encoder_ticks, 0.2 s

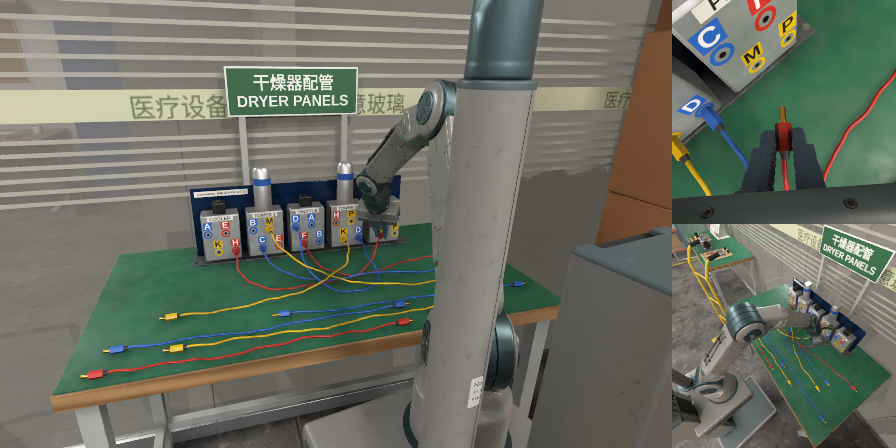R joints 28 32 19 98 -51 34 71, 650 -200 85, 36 -36 -86, -71 -70 -1, 14. Torso joints 434. Camera -305 373 535, 85 -38 -36, -41 -91 1
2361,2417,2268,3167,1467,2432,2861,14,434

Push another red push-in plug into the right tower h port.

2394,2394,2334,3195,1489,2397,2729,0,434
